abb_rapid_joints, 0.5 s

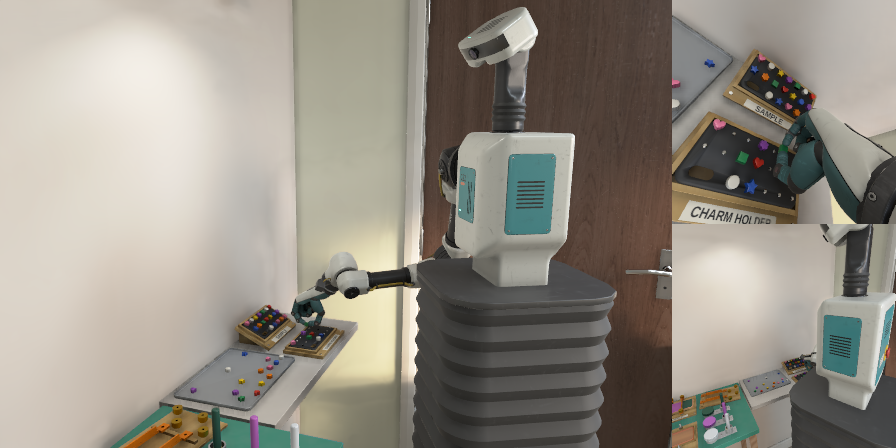R joints -14 29 103 -2 -59 49, 378 -430 855, 4 -3 -100, 83 -55 5, 2, tips 18 34 106, 18 58 108, 6 43 69, -10 41 62, -22 40 56. Torso joints 453. Base. Camera 457 1011 1445, -11 -97 -19, -99 12 0
MoveAbsJ [-14.3,28.8,103.2,-1.6,-58.5,48.9], vmax, fine, tool0;
g_MoveTo 2.1;
Set_thumb [17.7,33.6,106.3];
Set_index [18.3,58.0,107.9];
Set_middle [6.3,43.4,69.1];
Set_ring [-9.6,41.1,61.8];
Set_little [-21.6,40.2,56.2];
Set_torso [453.0];
Set_base [0.0,0.0,0.0];

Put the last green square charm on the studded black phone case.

MoveAbsJ [-13.9,28.7,103.0,-0.6,-58.5,47.6], vmax, fine, tool0;
g_MoveTo 0.0;
Set_thumb [17.7,35.4,105.3];
Set_index [18.3,56.7,107.1];
Set_middle [6.3,43.4,69.0];
Set_ring [-9.7,40.7,61.9];
Set_little [-21.3,40.3,56.2];
